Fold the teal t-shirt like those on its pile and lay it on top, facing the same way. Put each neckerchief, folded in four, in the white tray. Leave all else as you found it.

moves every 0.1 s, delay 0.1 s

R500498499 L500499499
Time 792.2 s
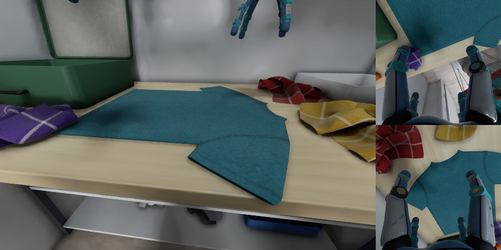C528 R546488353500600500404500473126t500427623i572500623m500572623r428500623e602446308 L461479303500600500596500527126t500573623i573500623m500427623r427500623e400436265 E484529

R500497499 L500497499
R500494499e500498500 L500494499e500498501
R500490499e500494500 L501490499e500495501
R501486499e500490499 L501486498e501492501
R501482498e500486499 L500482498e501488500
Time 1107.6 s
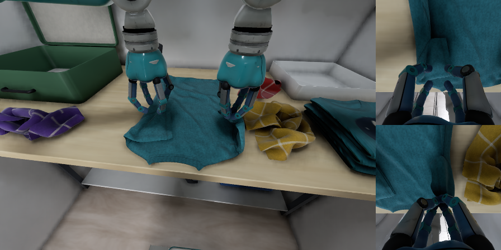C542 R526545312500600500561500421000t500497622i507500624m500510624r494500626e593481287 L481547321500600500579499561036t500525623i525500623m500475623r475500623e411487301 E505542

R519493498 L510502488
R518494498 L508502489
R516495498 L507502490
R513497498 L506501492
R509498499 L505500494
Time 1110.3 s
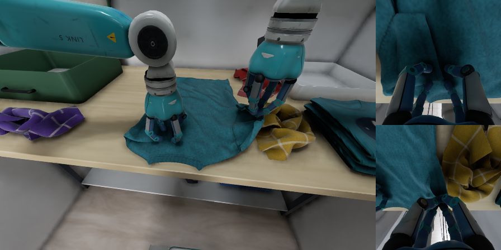C542 R538542311500600499561499421000t500497622i507500624m500510624r494500626e605478283 L489562312501600500579499561036t500525623i524500623m500475623r475500623e418496299 E505542

Lt500495500i496500500m500505500r505500500
L500500500
Lt500495500i496500500m500505500r505500500
Lt500495500i496500500m500505500r505500500
Lt500495500i496500500m500505500r505500500
Lt500495500i496500500m500505500r505500500
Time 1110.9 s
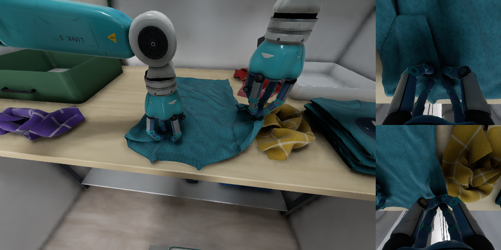C542 R538542311500600499561499421000t500497622i507500624m500510624r494500626e605478283 L489562312500600500579499561025t500519623i521500623m500480623r480500623e418496299 E505542

Lt500495500i495500500m500506500r505500500
Lt500495500i495500500m500506500r506500500
Lt500495500i495500500m500506500r506500500
Lt500495500i495500500m500507500r506500500
Lt500495500i494500500m500507500r506500500
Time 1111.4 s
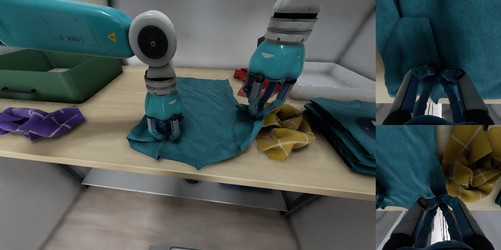C542 R538542311500600499561499421000t500497622i507500624m500510624r494500626e605478283 L489562312500600500579499561011t500511623i516500623m500486624r487500624e418496299 E505542

Lt500494499i494500499m500507499r506500499
Lt500494499i493500499m500508498r507500499
Lt500493499i498500499m500503498r509500500
Lt500498499r510500501
Lt500491495i487500494m500513494r514500494
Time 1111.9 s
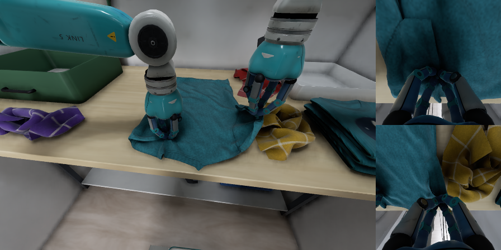C542 R538542311500600499561499421000t500497622i507500624m500510624r494500626e605478283 L489562312500600500579499561003t500508625i514500625m500490625r491500626e418496299 E505542

Lt500481487i471500483m500528482r527500478
Lt500473479i462500469m500538467r536500462
Lt500471476i461500465m500539463r537500459
L499501499r536500462
Li462500466
L499501500
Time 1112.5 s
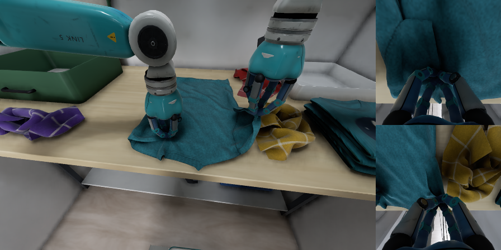C542 R538542311500600499561499421000t500497622i507500624m500510624r494500626e605478283 L489562312501600500579499561000t500506624i511500623m500494623r496500624e418496299 E505542

hold
hold
L498501500
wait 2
L499501500
hold
L498500500
hold
L499501500
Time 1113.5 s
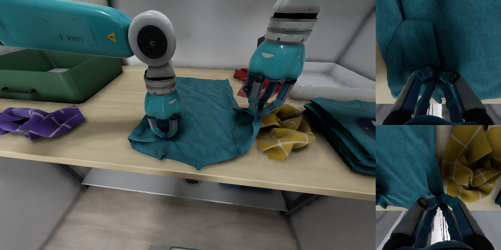C542 R538542311500600499561499421000t500497622i507500624m500510624r494500626e605478283 L488562313501600500579499561000t500506624i511500623m500494623r496500624e418496299 E505542

L499501500
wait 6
R500499500501500501500 L499497500
R501499500 L499494500
R502499499500500501500 L500490500
R502499499500500502500 L501486500
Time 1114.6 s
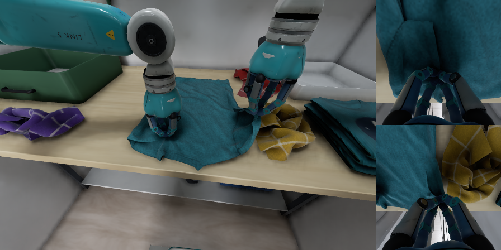C542 R539542311499600500561501421000t500497622i507500624m500510624r494500626e605478282 L488561313501600500579499561000t500506624i511500623m500494623r496500624e417496299 E505542

R503499499500500503500 L503484501
R504499499500500503500 L505484502
R504499499501500502500 L507484502
R503499499501500502500 L509483503
R503499499500500503500 L512486503
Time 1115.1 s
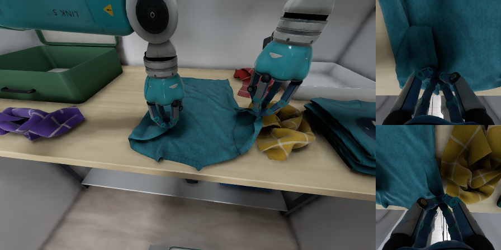C542 R540542311495600501561503421000t500497622i507500624m500510624r494500626e608479280 L490554314501600500579499561000t500506624i511500623m500494623r496500624e419492300 E505542

R504499499500500503500 L514490503
R504500499501500503500 L515494503
R503500499501500503500 L514498502
R503499499500500502500 L516500501
R503499499500500502500 L517501501
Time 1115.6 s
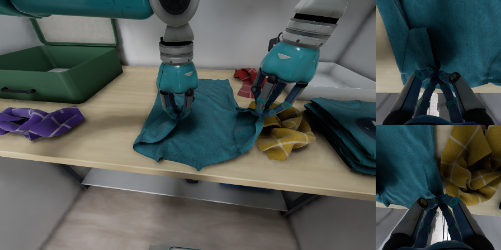C542 R542542311490599502561508421000t500497622i507500624m500510624r494500626e612480278 L497550316500600500579500561000t500506624i511500623m500494623r496500624e426490302 E505542

R503499499500500503500 L517502502
R504499499500500503500 L517502501
R504499499501500502500 L515502500
R503499499501500503500 L514504500
R503499499 L512507500
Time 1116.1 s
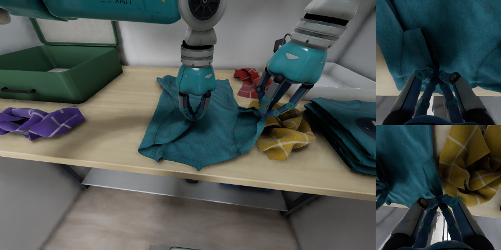C542 R544543311485599502560510421000t500497622i507500624m500510624r494500626e615480276 L506552317500600500579500561000t500506624i511500623m500494623r496500624e436490302 E505542

R504500499500500502500 L511509500
R503499499500500503500 L509510500
R503499499 L508511499
R502499499500500502500 L506509499
R501499499 L504506499
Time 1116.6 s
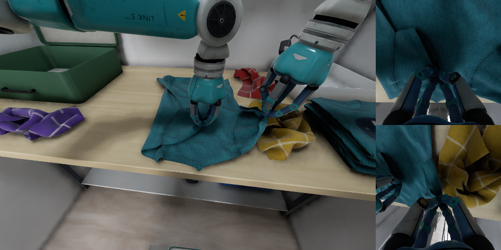C542 R545543311481598502560514421000t500497622i507500624m500510624r494500626e618481273 L512557317500600500579500561000t500506624i511500623m500494623r496500624e442493300 E505542

L502502499
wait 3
L500499499
hold
hold
Lt500473478i463500468m500537466r534500466
Lt500484487i474500481m500525480r522500479
Lt500502496i495500495m500502495r499500494
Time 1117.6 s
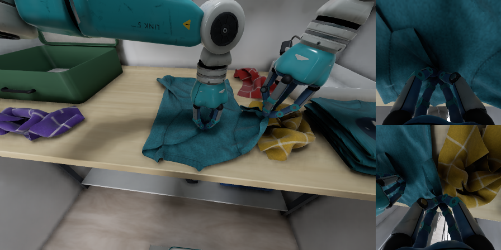C542 R546543311479598502559514421000t500497622i507500624m500510624r494500626e619481273 L513559317501600500579499561000t500506624i511500623m500493623r496500624e444494299 E505542

Lt500513500i507500500m500488500r485500500
Lt500515501i509500500m500486500r485500501
Lt500513501i509500501m500485501r487500502
Lt500504501i505500501m500493501r494500501
Li501500500m500498500
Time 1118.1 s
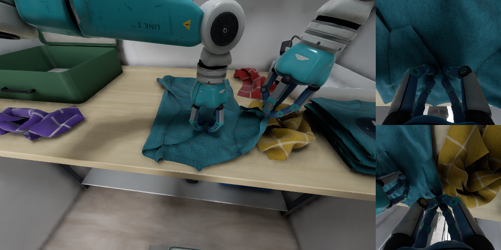C542 R546543311479598502559514421000t500497622i507500624m500510624r494500626e619481273 L513559317501600500579499561028t500521623i520500623m500480623r481500623e444494299 E505542

Lt500498500m500501500
Li499500500
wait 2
L500491499
L499483499t500502500i502500500m500499500r498500500
L497477500
L495474501
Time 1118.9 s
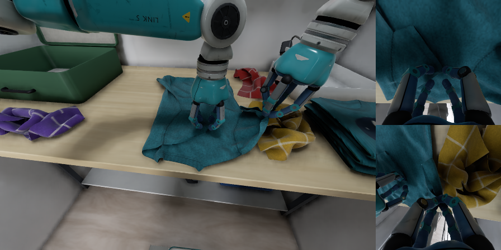C542 R546543311479598502559514421000t500497622i507500624m500510624r494500626e619481273 L513556317501600500579500561026t500520623i520500623m500480623r480500623e443492300 E505542

L488473503
L480473506
L471475510
L465478512
L461481513
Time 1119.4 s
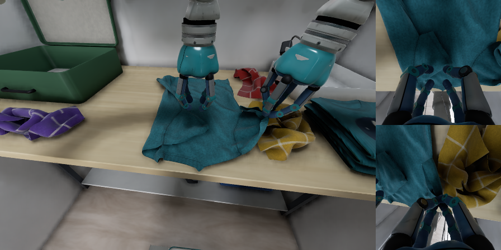C542 R546543311479598502559514421000t500497622i507500624m500510624r494500626e619481273 L504542320501600500579499561029t500521623i522500623m500479623r478500623e433485303 E505542

L460484514t500503500i503500500m500496500r497500500
L462488513
L464491512
L465493512
L465494513
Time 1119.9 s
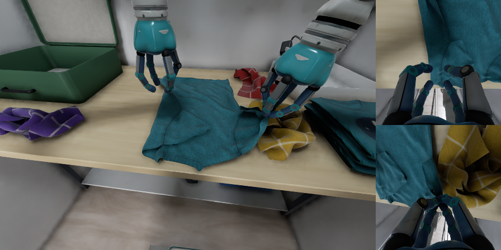C542 R546543311479598502559514421000t500497622i507500624m500510624r494500626e619481273 L484535328501600500579499561035t500524623i524500623m500476623r476500623e415480303 E505542

L465494513
L465495513
L465495513
L463496513
L463496513
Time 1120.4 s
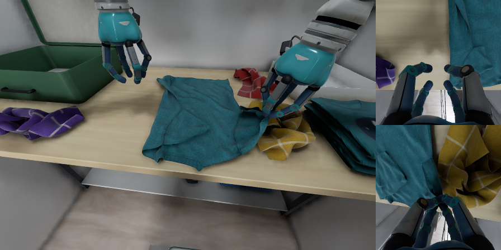C542 R546543311479598502559514421000t500497622i507500624m500510624r494500626e619481273 L464533336501600500579499561036t500524623i524500623m500475623r475500623e401477299 E505542

L464496514
L466497513
L469498511
L476498509
L483498506
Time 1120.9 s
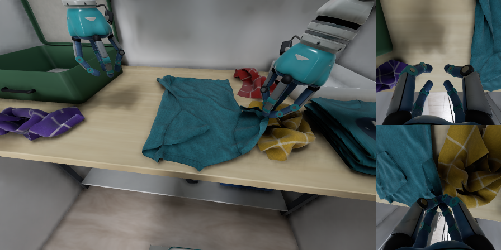C542 R546543311479598502559514421000t500497622i507500624m500510624r494500626e619481273 L445532344501600500579499561036t500524623i525500623m500475623r475500623e391475295 E505542

L491499503
hold
hold
hold
R495495500
R490492501
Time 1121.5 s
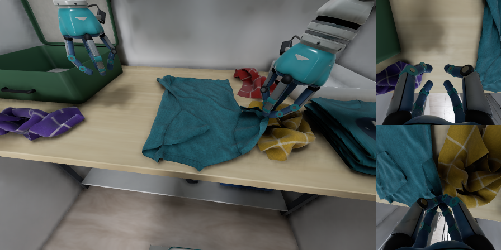C542 R546543311479598502559514421000t500497622i507500624m500510624r494500626e619481273 L441532346500600500579499561036t500524623i525500623m500475623r475500623e390475294 E505542

R484489502500500499500
R479488502500500498500
R474489503500500498500
R471491504500500498500
R469494505500500497500
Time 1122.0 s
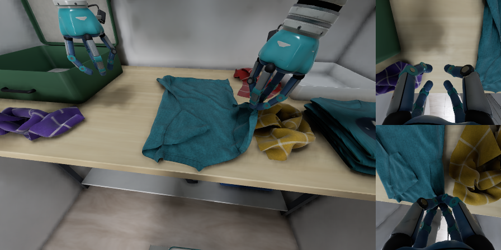C542 R536538312482598502560513421000t500497622i507500624m500510624r494500626e611480279 L441532346500600500579499561036t500524623i525500623m500475623r475500623e390475294 E505542

R469496505500500497500
R469497505500500497500
R469498505500500497500
R469500505500500498500
R469501504500500498500
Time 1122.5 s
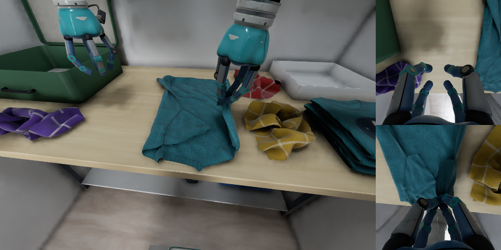C542 R519537316487599501560509421000t500497622i507500624m500510624r494500626e593479287 L441532346500600500579499561036t500524623i525500623m500475623r475500623e390475294 E505542

R470504504500500498500
R470508504500500497500
R471511504
R472513504501500498500
R473514503501500498500 L500498499
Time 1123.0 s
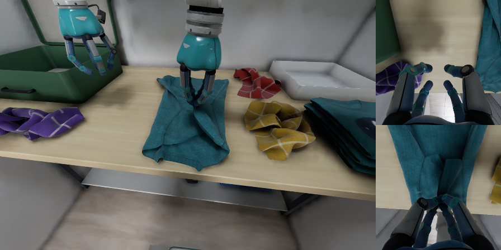C542 R503541318492600500561505421000t500497622i507500624m500510624r494500626e574481291 L441532346500600500579499561036t500524623i525500623m500475623r475500623e390475294 E505542

R474516503
R475518503500500499500
R476519502
R479518501
R483517501
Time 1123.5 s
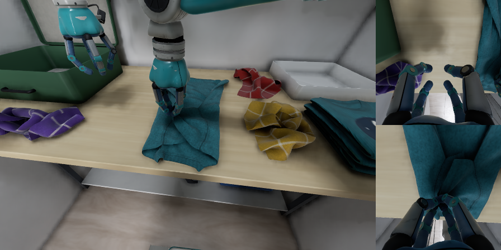C542 R489551321494600500561504421000t500497622i507500624m500510624r494500626e556485289 L441532346500600500579499561036t500524623i525500623m500475623r475500623e390475294 E505542

R488513501
R492509500
R495504500
hold
hold
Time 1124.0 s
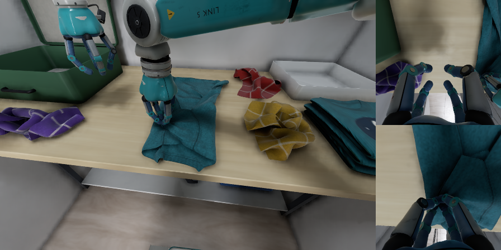C542 R482558321494600501561504421000t500497622i507500624m500510624r494500626e547488286 L441532346500600500579499561036t500524623i525500623m500475623r475500623e390475294 E505542

hold
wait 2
R499502499
R498504499
hold
R500500499
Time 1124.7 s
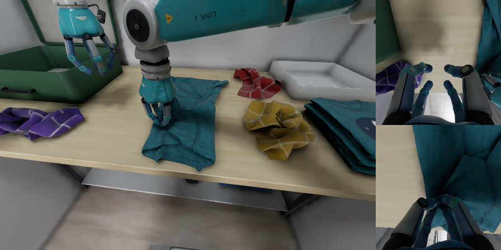C542 R482559321494600501561504421000t500497622i507500624m500510624r494500626e546489286 L441532346500600500579499561036t500524623i525500623m500475623r475500623e390475294 E505542

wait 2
Rt500525479i462500464m500461464r539500462
Rt500517486i471500475m500470475r530500474
Rt500499496i493500492m500491491r506500491
Rt500485501i510500499m500508499r488500498
Rt500483502i513500500m500510500r486500498
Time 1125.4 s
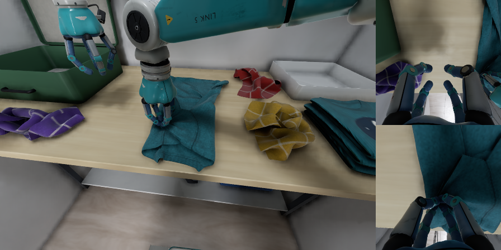C542 R482559321494600501561504421002t500496620i508500622m500511623r493500624e546489285 L441532346500600500579499561036t500524623i525500623m500475623r475500623e390475294 E505542

Rt500483503i514500501m500511501r485500499
Rt500493501i508500501m500506501r492500500
Rt500499500i502500501m500502500r498500501
Rt500502500
Ri499500500
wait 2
R499491500
